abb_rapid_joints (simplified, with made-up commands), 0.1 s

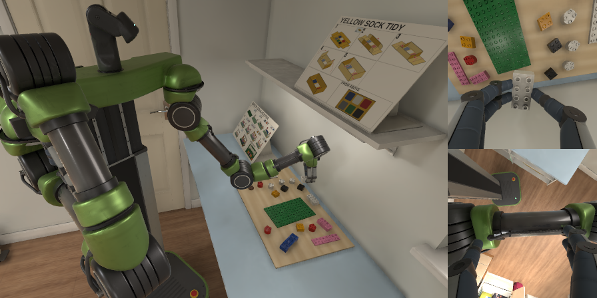R joints 3 79 131 2 110 -2, 248 -232 1394, 0 0 -100, 100 0 0, 126, tips 0 -75 146, 12 74 147, -12 74 147. L joints 42 31 90 -43 -107 -108, 452 656 958, 8 8 -99, -65 76 1, 25, tips 0 21 144, 12 -21 146, -12 -21 146. Torso joints 595. Base. Camera 726 -324 1699, -54 65 -54, 76 65 2
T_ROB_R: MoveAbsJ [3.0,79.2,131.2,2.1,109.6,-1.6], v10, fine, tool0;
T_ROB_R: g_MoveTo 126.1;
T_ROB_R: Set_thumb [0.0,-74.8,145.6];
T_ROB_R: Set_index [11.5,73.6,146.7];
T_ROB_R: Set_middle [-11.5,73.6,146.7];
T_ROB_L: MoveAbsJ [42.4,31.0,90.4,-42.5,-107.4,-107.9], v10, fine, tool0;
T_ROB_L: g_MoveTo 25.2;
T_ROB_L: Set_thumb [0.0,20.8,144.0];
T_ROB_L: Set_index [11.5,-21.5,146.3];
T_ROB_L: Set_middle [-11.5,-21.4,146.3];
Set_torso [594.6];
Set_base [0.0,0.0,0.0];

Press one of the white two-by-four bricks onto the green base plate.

T_ROB_R: MoveAbsJ [3.1,79.3,131.3,2.1,109.6,-1.6], v10, fine, tool0;
T_ROB_L: MoveAbsJ [41.1,29.9,89.5,-33.7,-98.3,-127.1], v400, fine, tool0;
T_ROB_L: g_MoveTo 10.2;
T_ROB_L: Set_thumb [0.0,-4.3,132.9];
T_ROB_L: Set_index [11.5,0.4,137.4];
T_ROB_L: Set_middle [-11.5,0.5,137.4];
